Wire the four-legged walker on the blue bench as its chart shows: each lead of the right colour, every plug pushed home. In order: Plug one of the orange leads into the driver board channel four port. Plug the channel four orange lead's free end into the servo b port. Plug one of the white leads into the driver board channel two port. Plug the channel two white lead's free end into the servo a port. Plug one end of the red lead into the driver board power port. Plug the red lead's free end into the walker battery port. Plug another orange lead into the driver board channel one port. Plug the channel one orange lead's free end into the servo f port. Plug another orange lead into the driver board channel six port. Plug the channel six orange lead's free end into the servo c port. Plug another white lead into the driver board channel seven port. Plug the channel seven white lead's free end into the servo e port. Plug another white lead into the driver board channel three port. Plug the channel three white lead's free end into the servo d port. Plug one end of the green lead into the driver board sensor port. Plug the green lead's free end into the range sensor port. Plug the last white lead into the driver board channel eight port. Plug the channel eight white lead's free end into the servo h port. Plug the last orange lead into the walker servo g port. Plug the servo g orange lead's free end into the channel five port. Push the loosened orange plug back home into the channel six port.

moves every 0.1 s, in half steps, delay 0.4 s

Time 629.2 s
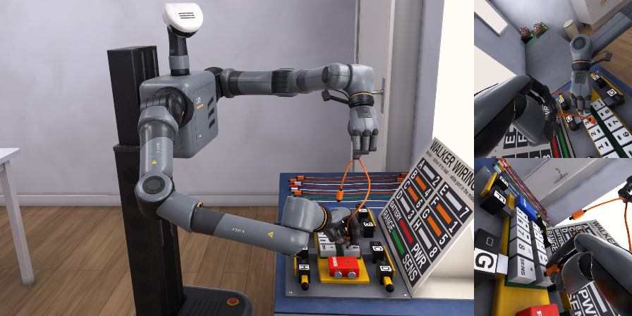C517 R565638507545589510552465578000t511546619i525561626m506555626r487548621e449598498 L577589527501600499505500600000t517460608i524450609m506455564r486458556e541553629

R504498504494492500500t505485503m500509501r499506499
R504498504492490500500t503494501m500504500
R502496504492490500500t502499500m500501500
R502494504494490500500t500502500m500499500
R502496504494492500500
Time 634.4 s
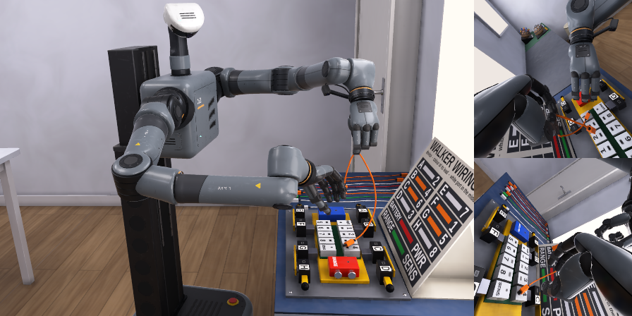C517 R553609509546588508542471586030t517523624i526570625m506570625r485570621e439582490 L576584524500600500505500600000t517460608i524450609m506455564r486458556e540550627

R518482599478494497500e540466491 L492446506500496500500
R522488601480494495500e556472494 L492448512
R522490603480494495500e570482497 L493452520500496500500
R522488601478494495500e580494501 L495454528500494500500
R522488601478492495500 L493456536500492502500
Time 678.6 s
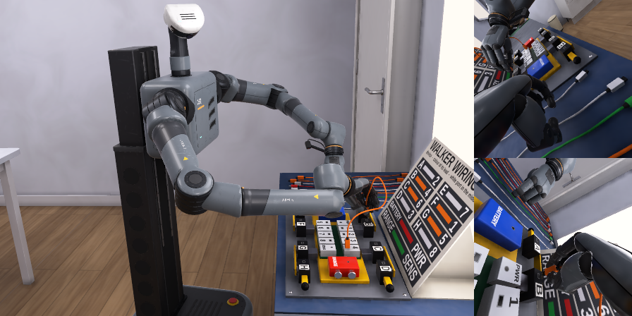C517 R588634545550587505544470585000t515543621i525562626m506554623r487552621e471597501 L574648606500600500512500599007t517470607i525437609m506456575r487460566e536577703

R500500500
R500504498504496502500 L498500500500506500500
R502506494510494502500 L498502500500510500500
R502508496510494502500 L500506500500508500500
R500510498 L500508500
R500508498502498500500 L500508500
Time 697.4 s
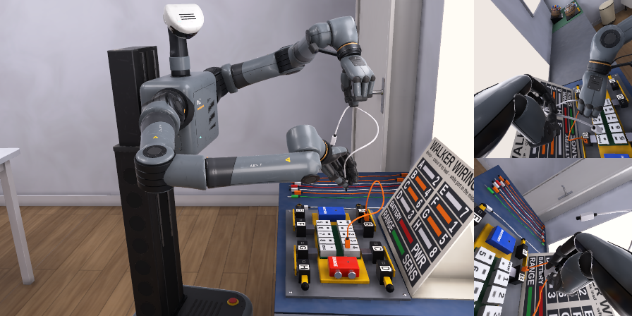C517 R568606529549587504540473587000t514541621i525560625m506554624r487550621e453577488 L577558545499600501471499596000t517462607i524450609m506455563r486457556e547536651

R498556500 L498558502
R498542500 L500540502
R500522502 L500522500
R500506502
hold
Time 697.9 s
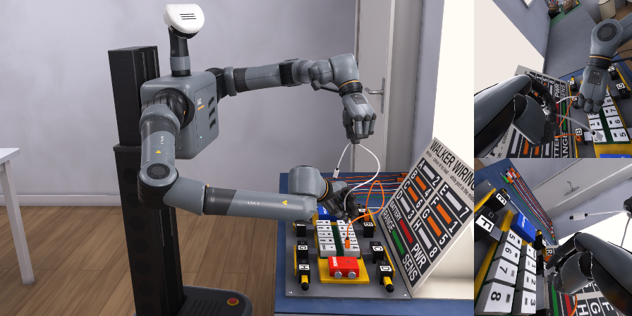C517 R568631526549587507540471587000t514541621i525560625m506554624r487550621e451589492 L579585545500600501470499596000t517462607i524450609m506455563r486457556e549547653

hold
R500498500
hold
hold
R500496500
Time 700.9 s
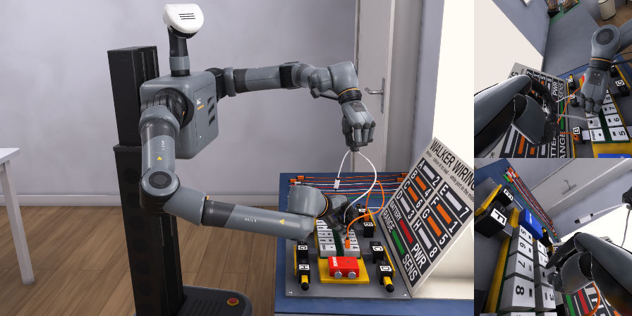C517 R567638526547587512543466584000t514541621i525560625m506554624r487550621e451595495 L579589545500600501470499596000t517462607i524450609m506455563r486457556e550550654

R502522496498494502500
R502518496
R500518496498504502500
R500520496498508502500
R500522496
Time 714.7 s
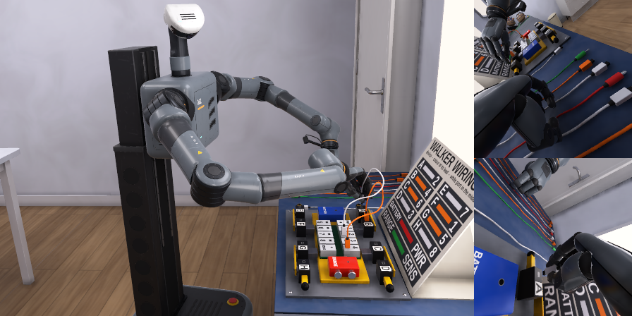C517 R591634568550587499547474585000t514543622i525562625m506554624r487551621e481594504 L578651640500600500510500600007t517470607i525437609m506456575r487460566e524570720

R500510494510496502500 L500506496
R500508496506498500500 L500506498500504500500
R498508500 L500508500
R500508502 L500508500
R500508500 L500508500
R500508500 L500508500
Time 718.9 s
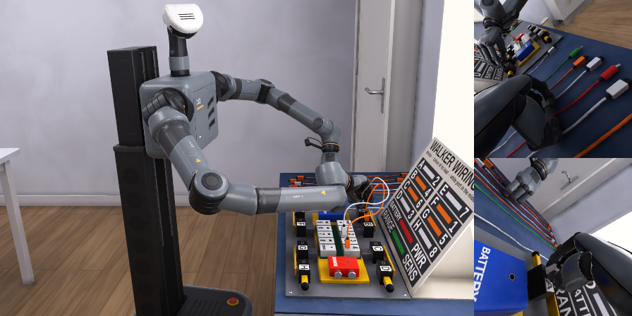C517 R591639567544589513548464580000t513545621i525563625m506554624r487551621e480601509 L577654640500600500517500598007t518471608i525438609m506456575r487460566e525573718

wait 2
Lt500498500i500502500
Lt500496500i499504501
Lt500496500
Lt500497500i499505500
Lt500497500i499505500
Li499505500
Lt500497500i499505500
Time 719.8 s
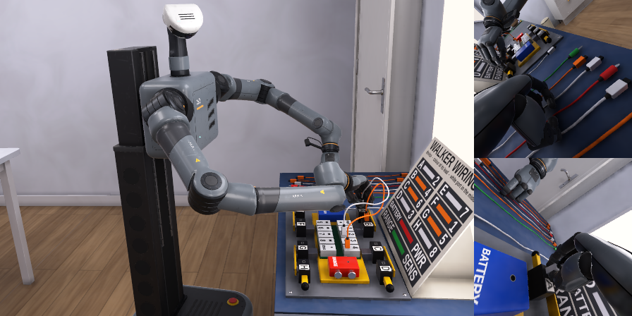C517 R590639567544589513549464579000t513546621i525564625m506554624r487551621e479601508 L577654640500600500517500598004t517468607i525439609m506456575r487460566e525573718

Lt500497500i499505500
Lt500496500i499505499
Lt500496500i499505499
L502506500t500496500i499505499
Lt500496500i500501500
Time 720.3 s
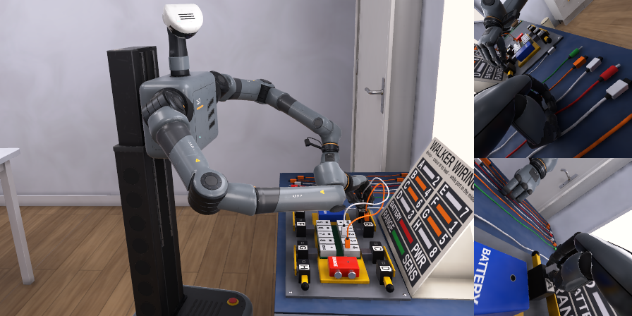C517 R590639567544589513549464579000t513546620i525564625m506555624r487551621e479601508 L577654639500600500517500598000t517464608i525446609m506456575r487460566e525573718

L502506500t501496498i500504497m500500499
L504506500t501492495i499508494m500500497r500500497
Lt502489493i499512492
L502504498m500500497r500500497
Lt502489494m500500497r500500497
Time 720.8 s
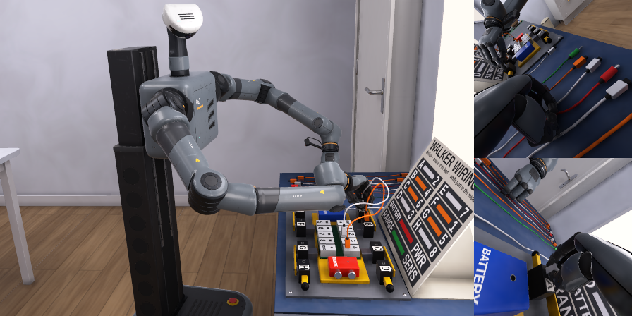C517 R590639567544589512549464579000t513546620i525564625m506555624r487551621e479601508 L577654640500600500517500598000t517461608i524449610m506456575r487460566e525573718

Lm500500497r500500497
Lm500500497r500500497
R504504498500500500500 Lm500500497r500500497
Lm500500497
L502504500m500500497r500499498
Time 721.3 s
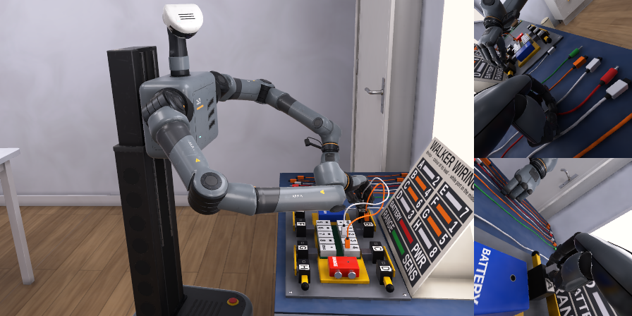C517 R590639567544589512549464579000t513546620i525564625m506555624r487551621e479601508 L577654640500600500517500598000t517461608i524450609m506456570r487460562e525573718

Lm500500497r500499498
R502502500
Lm500499498r500499499
hold
Lr500499499
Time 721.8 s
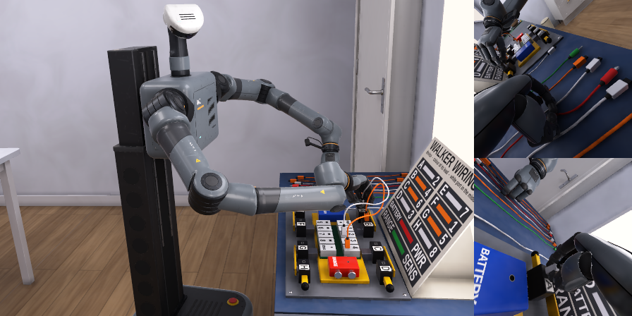C517 R591639567545589513549464580000t513545621i525564625m506554624r487551621e479601508 L577654640500600500517500598000t517461608i524450609m506456566r487459558e525573718

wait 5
Rt507521490i498479493m500493496r500501500 L504476500500498500500
Rt505506497i499489496m500501498r499508501 L506446500500496500500
R500502500t503487502i500501499m500512501r499514500 L510422498500492500500
Rt502479502i501506499m500512500r499516500 L512410498500488500500
R500502500t503477503i501506500m500513501r499512500 L516404497500484500500
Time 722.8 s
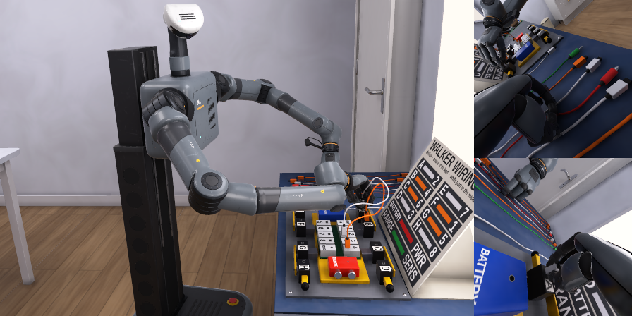C517 R591639567544589513549464580000t513545621i525564625m506554624r487551621e479601508 L577654640500600500517500599000t517461608i524450609m506455563r486458556e525573718

R498506498t503476503i501506500 L518404497500482500500
R494514496500500504500t503478503i500502500r500502500 L522406497500482502500e496458506
R490520494t503479503m500501500 L528408497500482502500e498460500
R486514497498500504500t503479503i500499500 L538412497500482500500
R484506499t504477503 L548418496500484500500
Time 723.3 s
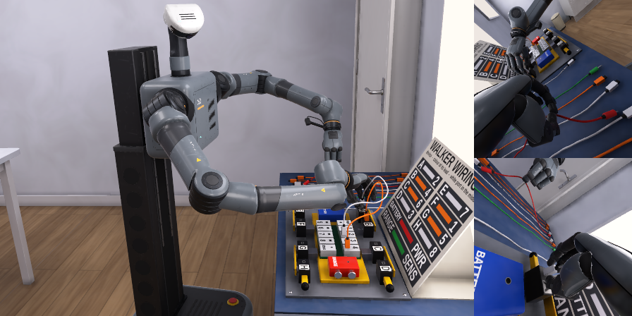C517 R591638568545588513549464579018t516534621i526569625m506568624r485569621e480600508 L581630639500600500506500600000t517461608i524450609m506455563r486458556e523563722

R484496499t504478502 L560424494498484500500
R486486499 L570434493500484502500
R486470501t499505500 L578444493500484500500
R484462503t497513500m500498499 L582450493500484500500
R486458503t498514500m500499500 L580456493500486500500
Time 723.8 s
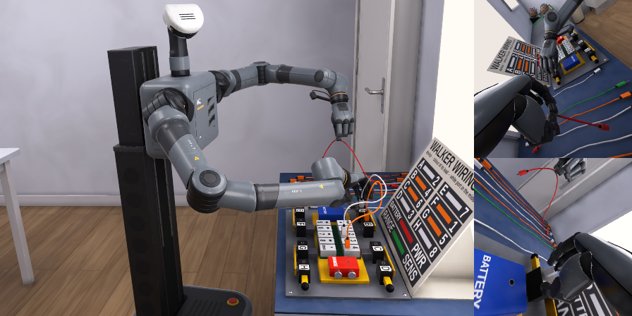C517 R588637567543589512550466580037t519517624i526570625m506571625r485570621e479599506 L591606639500600500489500599000t517461608i524450609m506455563r486458556e524554721

R488456502 L576462493500488498500e542492448
R488456502 L562470496500490498500e532486457
R488454500 L546474496502492498500e525492463
R488454502 L524470499e513492477
R488454502 L508456500e504482490
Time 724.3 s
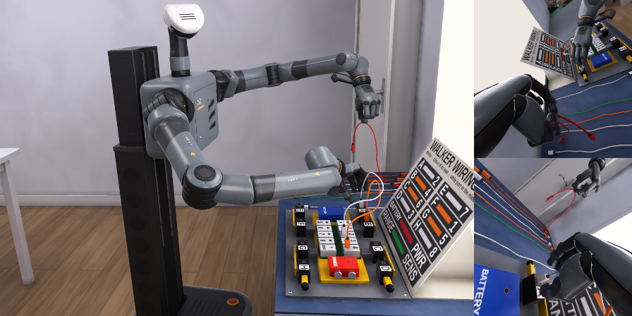C517 R584628567543589512550466579033t517521624i526570625m506570624r485570621e476594502 L612591637499600500475500597000t517461608i524450609m506455563r486458556e535555710

R488452502 L496434494
R488454500 L486418489
R488454500 L479410479
R488454502 L475410471
R488454502 L469410463
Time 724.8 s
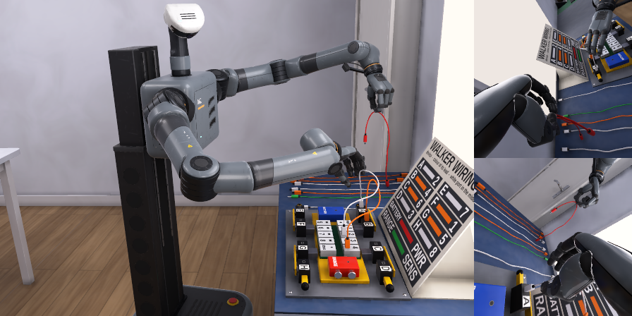C517 R581616568543590512550466579030t517523624i526570625m506570625r485570621e476587498 L621581636500600500470500596000t517461608i524450609m506455563r486458556e540551701

R486454503498498500500 L460412459
R482456503496498498500 L452416452e501462482
R478458507494498498500 L448422444e499462480
R474464507490496498500 L441434434e499470480
R472470507486494499500 L435446430e499474482
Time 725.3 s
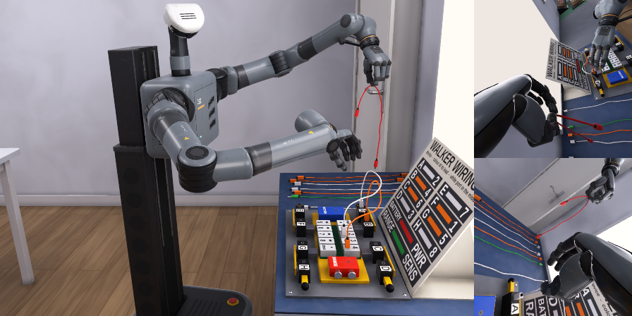C517 R578604568543590512550466579030t517523624i526570625m506570625r485570621e475581495 L615558630500600500470500596000t517461608i524450609m506455563r486458556e541543698

R472476509486494497500 L433452428
R472486511486494497500 L433458428
R474492509486494497500 L433474428
R476496509484496497500 L433492428
R476498509484496499500 L439500434498500502500
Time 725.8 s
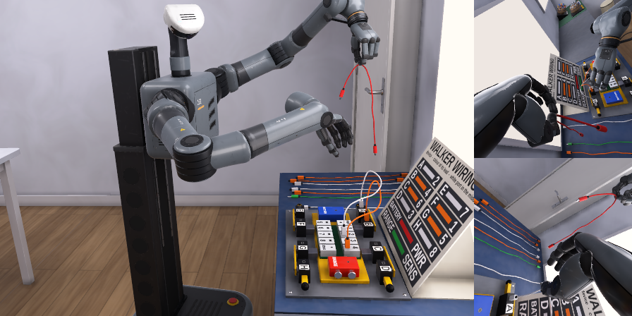C517 R572594569544589506547471584030t517523624i526570625m506570625r485570621e474573492 L600539613500600501470500595000t517461608i524450609m506455563r486458556e541534692

R474498511486494499500 L446500442e503488480
R474498511486494497500 L454500450
R474498509484494497500 L458500456
R476500509484494497500 L465500463
R476500509486494499500 L473500471
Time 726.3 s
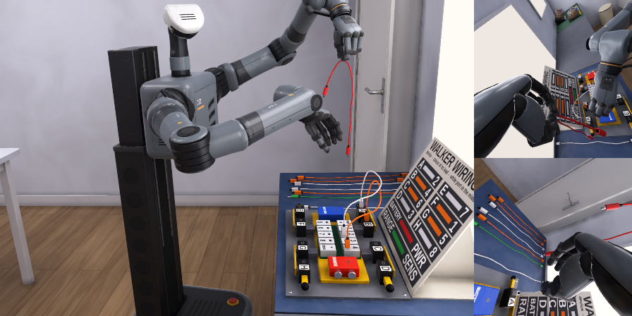C517 R564591572547588494541484590030t517523624i526570625m506570625r485570621e473568491 L580533592500600500470500595000t517461608i524450609m506455563r486458556e543530686

R474498509486494499500 L479500479
R474498509484494497500 L485500485
R476498509484494497500 L492500492
R476498509486496497500
R476498511486496497500
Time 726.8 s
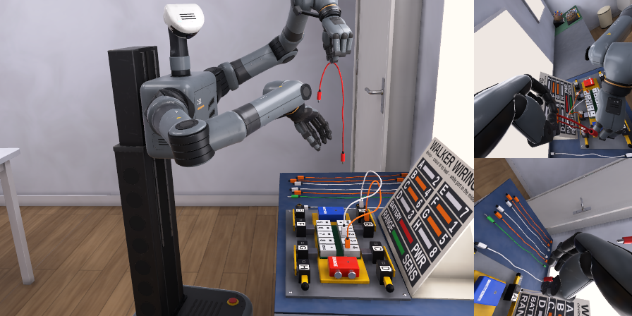C517 R558591574551585485536496593030t517523624i526570625m506570625r485570621e473564491 L571533581500600500470500595000t517461608i524450609m506455563r486458556e543528681

R480498511484494497500
R486500513486494499500
R494502512486494499500
R509504514488496498500
R525504517490496498500
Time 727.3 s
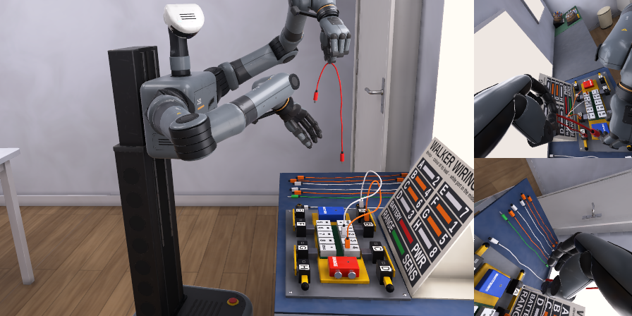C517 R551590576555580475531508595030t517523624i526570625m506570625r485570621e474560491 L569533580500600500470500595000t517461608i524450609m506455563r486458556e543528679

R531504515
R532504509
R530504507
R526504505
R522504505
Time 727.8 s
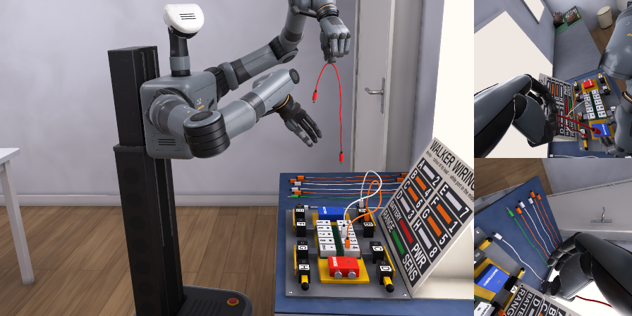C517 R554591580558575469527519594030t517523624i526570625m506570625r485570621e482560494 L569533580500600500470500595000t517461608i524450609m506455563r486458556e543528679

R520502505
R516500505
R512500504
R508500502
hold
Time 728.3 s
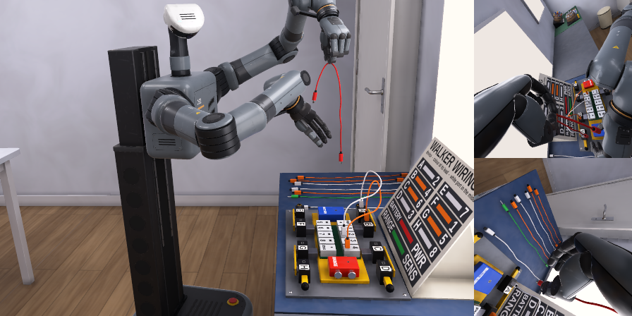C517 R561592581557575468527519594030t517523624i526570625m506570625r485570621e488562497 L569533580500600500470500595000t517461608i524450609m506455563r486458556e543528679

hold
R498500500
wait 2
R518516493500500498500m500501500r500501500
R535532485
R543538480502500498500
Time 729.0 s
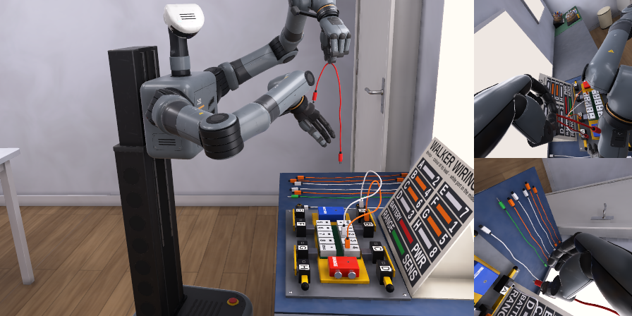C517 R564592582558575469527519594030t517523624i526570625m506570625r485570621e490563499 L569533580500600500470500595000t517461608i524450609m506455563r486458556e543528680

R543538478502498498500t499500500
R537532483
R528524487500500498500
R514514493
hold
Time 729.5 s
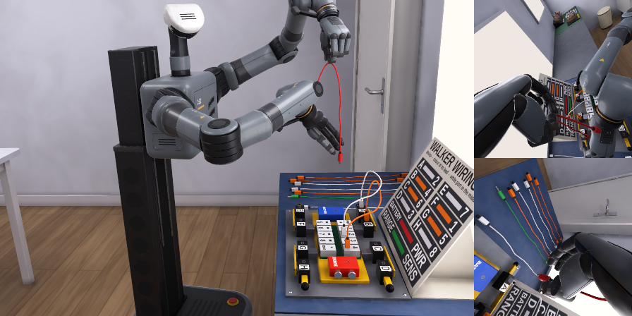C517 R570598579558575469527518595031t517523624i526570625m506571625r485571621e489566499 L569533580500600500470500595000t517461608i524450609m506455563r486458556e543528680

hold
hold
hold
R500498502498498504500t500504500i500497500m500497500r500497500
R498496504496498508500t500506500i500495500m500495500r500494500
R498496504494500508500t500506500m500495500
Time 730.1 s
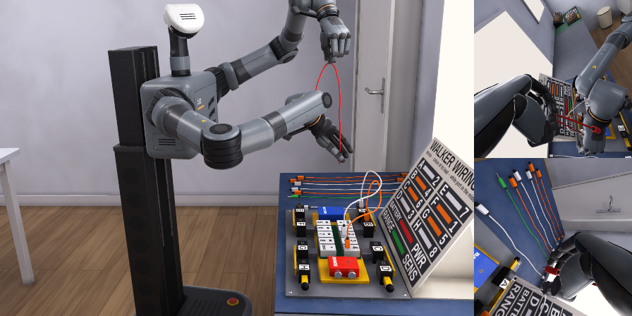C517 R576604576559574469527517595031t517523624i526570625m506571625r485571621e490569500 L569533580500600500470500595000t517461608i524450609m506455563r486458556e543528680

R498498504494500508500t500505500i500495500m500495500r501494500
Rt500505500i500495500m500495500r501494500
Rt500505500i500495500m500495500r501494500
R500500500t500505500i500495500m500495500r501494500
Rt500505500i499495500m500495500r501494500
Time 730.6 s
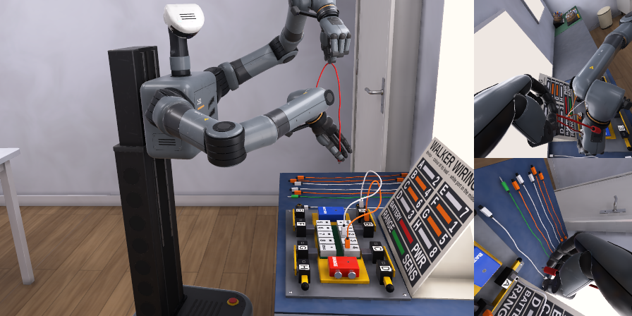C517 R576603577556576467525522594020t517529624i525565625m506566625r486566621e492568501 L569533580500600500470500595000t517461608i524450609m506455563r486458556e543528680

Rt500506500i499494500m500494500r501494500
Rt500501500i500499500m500494500r501494499
Ri500500499m500494500
Rt502510497i499493498m500499499r500497500
Rt503522492i499486495m500497497r500498500
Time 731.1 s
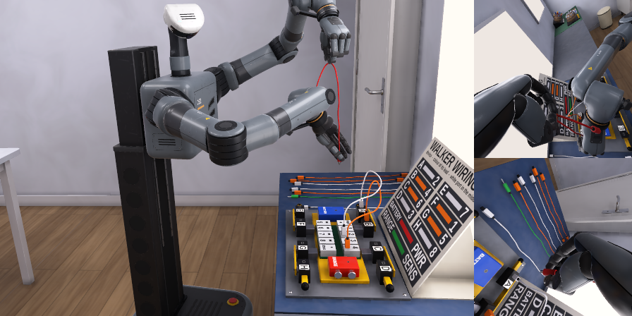C517 R576603577555577467525523594007t516535624i525559625m506558625r487556621e493568502 L569533580500600500470500595000t517461608i524450609m506455563r486458556e543528680

Rt504531486i498480492m500495496
Rt505531485i498478490m500494496
Rt504521490i499486494m500495498
Rt505523488i499484493m500494497
hold
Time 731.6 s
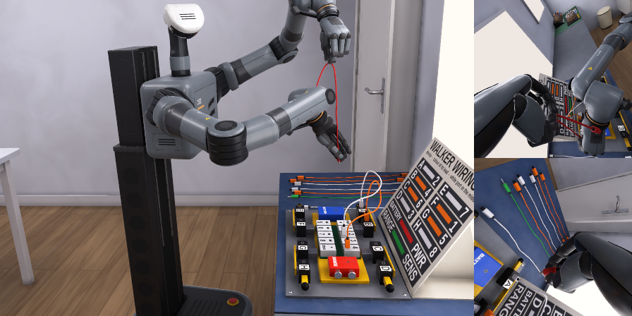C517 R576603577555577467525523594000t516539623i524558625m506552624r487551621e493568502 L569533580500600500470500595000t517461608i524450609m506455563r486458556e543528680

Rm500493497r500499500
Rt505523488r500501500
hold
Rt504517492i499487495m500495498
Rt503509496i499492497m500497499r500501500
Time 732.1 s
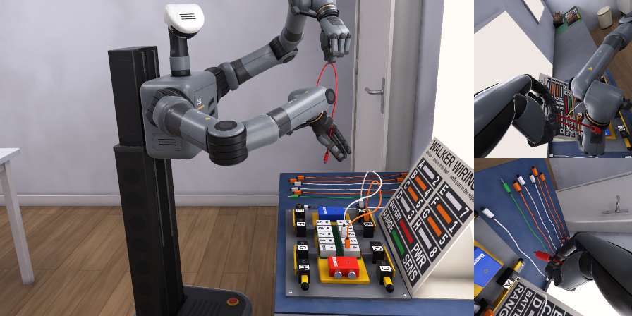C517 R576603577555577467525523594000t516547621i524553624m506553623r487550621e493568502 L569533580500600500470500595000t517461608i524450609m506455563r486458556e543528680

Rt501501499i500496499m500499500
Rt500496501i500499500m500501501
Rt500497500i500499500
Ri500500499
Ri500499500
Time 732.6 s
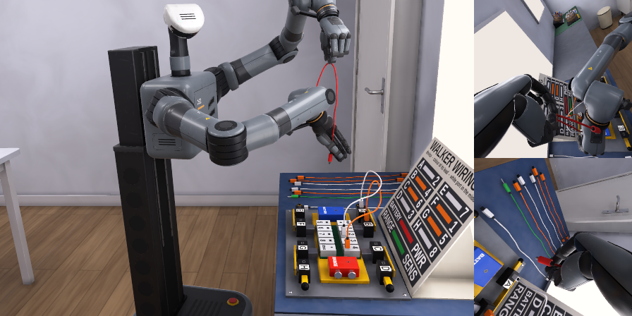C517 R576603577555577467525523594000t516546621i524554625m506553624r487551621e493568502 L569533580500600500470500595000t517461608i524450609m506455563r486458556e543528680

hold
Rt501505499i500497499m500499499
Rt503517493i499490495m500495497
Rt503520492i499488495m500494497
Rt502511496i499493498m500497499
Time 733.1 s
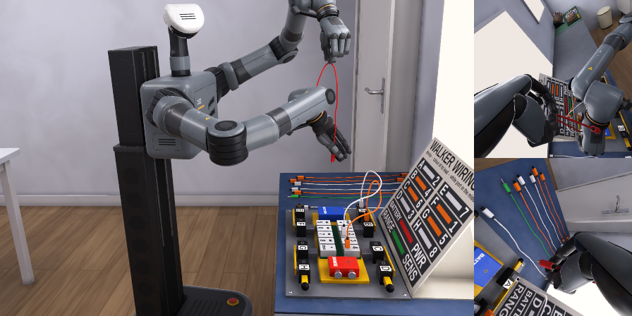C517 R576603577555577467525523594000t516542622i524554625m506554625r487551621e493568502 L569533580500600500470500595000t517461608i524450609m506455563r486458556e543528680

Rt501501500i500498500m500499500
Rt503509496i499493497m500497498
Rt502509496i499493497m500497498
hold
Rt503508497
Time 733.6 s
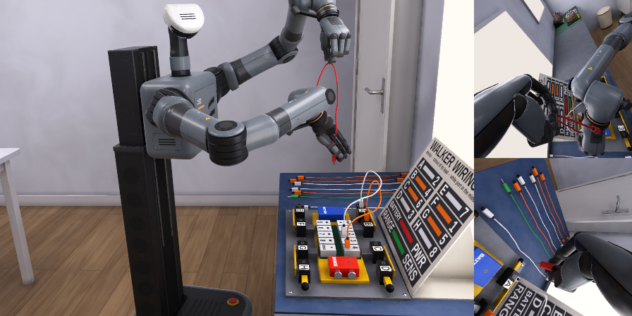C517 R576603577555577467525523594000t515545621i524553625m506553624r487551621e493568502 L569533580500600500470500595000t517461608i524450609m506455563r486458556e543528680

Rt502502499i500498498m500501499r500504501
Rt502490502i501509501m500510501r499512501
Rt501480503i501513500m500515501r499516501
Rt501479503i501515501m500514501r499511499
Rt500486501i501511500r499509499
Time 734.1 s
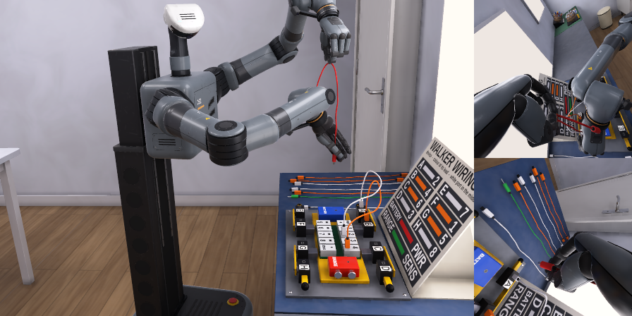C517 R576603577555577467525523594000t515545621i524553625m506553624r487551621e493568502 L569533580500600500470500595000t517461608i524450609m506455563r486458556e543528680

Rm500504500
hold
hold
hold
hold
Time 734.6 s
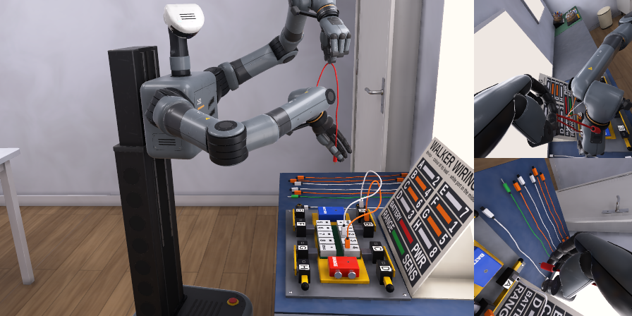C517 R576603577555577467525523594029t517524624i526569625m506570625r485569621e493568502 L569533580500600500470500595000t517461608i524450609m506455563r486458556e543528680

hold
hold
hold
hold
hold
hold
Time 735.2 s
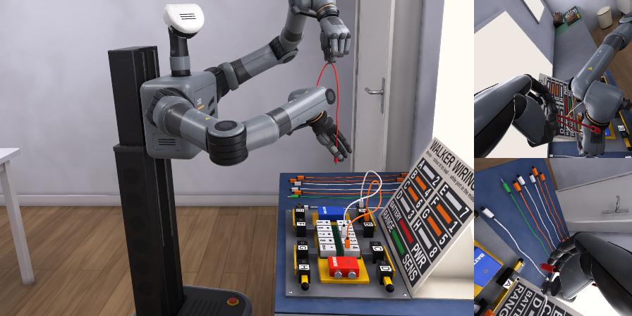C517 R576603577555577467525523594031t517523624i526571625m506571625r485571621e493568502 L569533580500600500470500595000t517461608i524450609m506455563r486458556e543528680

hold
hold
hold
hold
hold
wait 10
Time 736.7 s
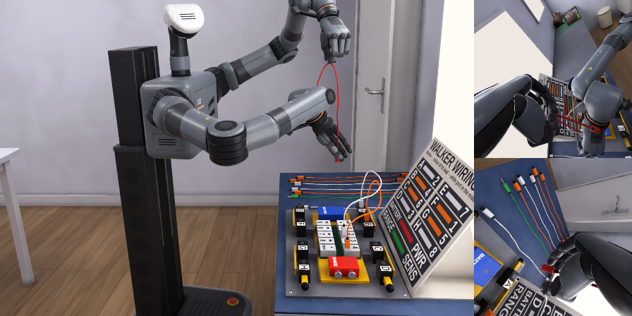C517 R576603577555577467525523594031t517523624i526571625m506571625r485571621e493568502 L569533580500600500470500595000t517461608i524450609m506455563r486458556e543528680

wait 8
R496500502500500506500
R492502504500500512500
hold
hold
hold
R496502500
R492502500
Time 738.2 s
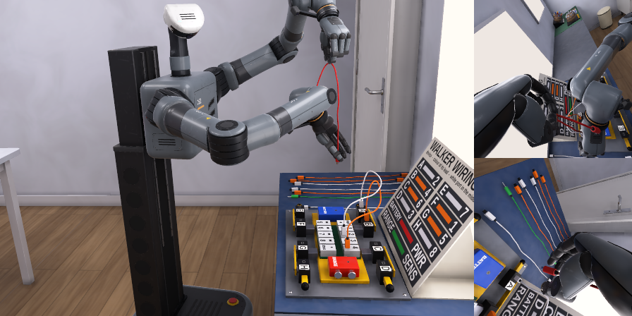C517 R575603577551579467524524594031t517523624i526571625m506571625r485571621e494568502 L569533580500600500470500595000t517461608i524450609m506455563r486458556e543528680

R494502500
hold
hold
R498498500500500496500t500504500i500497500m500497500r500497500e498492498
R498498500500500494500t500506500i499495500m500495500r500495500
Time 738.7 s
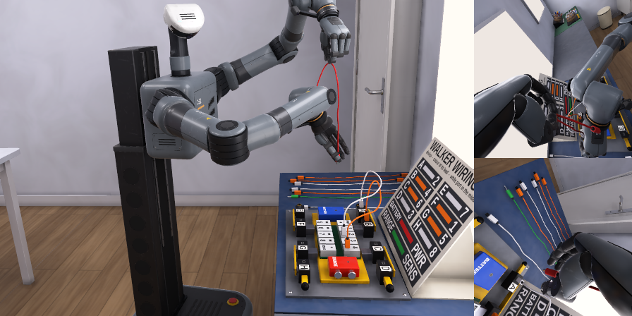C517 R574604578551580467524524594031t517523624i526571625m506571625r485571621e493568502 L569533580500600500470500595000t517461608i524450609m506455563r486458556e543528680

Ri499495500m500495500
Rt500505500i499494500m500495500r500495500
Rt500504500i499494500m500495500r500495500
Rt500504500i499494500m500495500r500495500
Rt500504500i499494500m500494500r500495500
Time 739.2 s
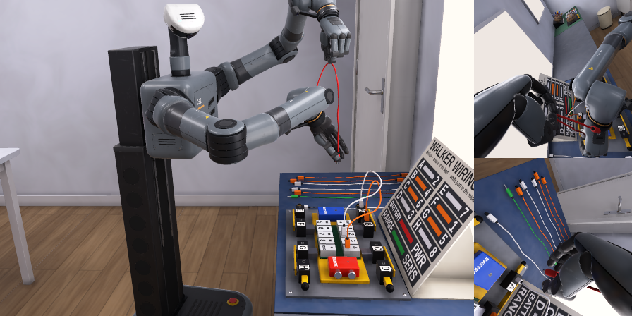C517 R574604578553578467524524594024t517527624i525567625m506567625r486567621e493567501 L569533580500600500470500595000t517461608i524450609m506455563r486458556e543528680

Rt500505500i499494500m500494500r500495500
Rt500505500i499494500m500494500r500495500
Rt500500499i500499500m500494500r500495500
Rt500502499i500496498m500499499r501494500
Rt502515495i499490496m500498498r501493500
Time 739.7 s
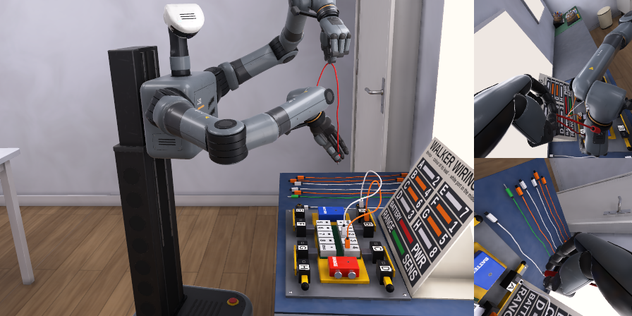C517 R574604578553578467524523594011t517532624i525560625m506560625r486561621e493567501 L569533580500600500470500595000t517461608i524450609m506455563r486458556e543528680

Rt503526491i499485494m500496497
Rt504530488i499483493m500493497
Ri498482492m500492496
Ri498480492
Rt507525488i498480491
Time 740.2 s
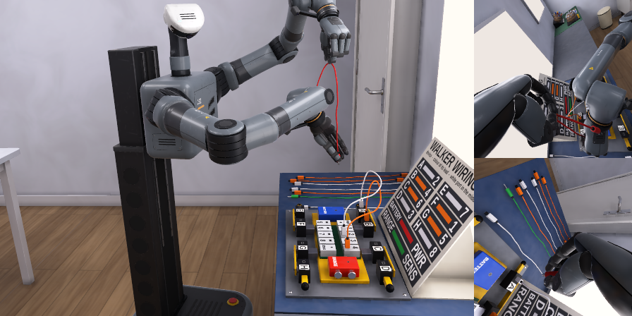C517 R574604578553578467524523594004t516535623i524556625m506555624r487551621e493567501 L569533580500600500470500595000t517461608i524450609m506455563r486458556e543528680

hold
Rt507519492i499484493m500493496
Rt507519493
R498498490504502500500m500493497 L500502492
R497498474512504502500m500494497 L501508482
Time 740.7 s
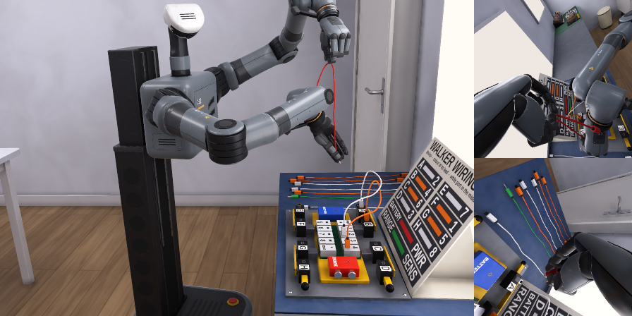C517 R574604578553578467524523594001t514539623i524556625m506555624r487549621e493567501 L569533580500600500470500595000t517461608i524450609m506455563r486458556e543528680

R494500460520506503500 L505518474
R494500450526508503500t507521491 L511528470
R492500444528510503500 L517538469
R492498440530512505500t507525490i498481492m500493497 L519544471
R492498438532510505500t508527488i498479491m500492496 L521546471e507514482
